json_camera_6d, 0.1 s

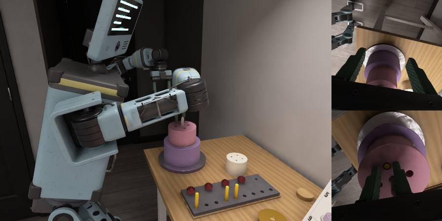R 70 47 1120, 1 95 33, 99 -4 9, 22. L -21 -101 1282, 6 98 18, 96 -10 27, 70. Base. Camera 1478, -1 -95 -33
{"right": {"position": [0.070, 0.047, 1.120], "rotation": [-0.100, -0.323, 0.941, 0.995, -0.043, 0.091], "gripper": 0.022}, "left": {"position": [-0.021, -0.101, 1.282], "rotation": [-0.284, -0.155, 0.946, 0.957, -0.102, 0.270], "gripper": 0.070}, "base": [0.000, 0.000, 0.000]}

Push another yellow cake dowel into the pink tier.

{"right": {"position": [0.069, 0.016, 1.110], "rotation": [-0.082, -0.324, 0.942, 0.997, -0.037, 0.074], "gripper": 0.026}, "left": {"position": [-0.021, -0.101, 1.281], "rotation": [-0.283, -0.155, 0.946, 0.957, -0.103, 0.270], "gripper": 0.070}, "base": [0.000, 0.000, 0.000]}
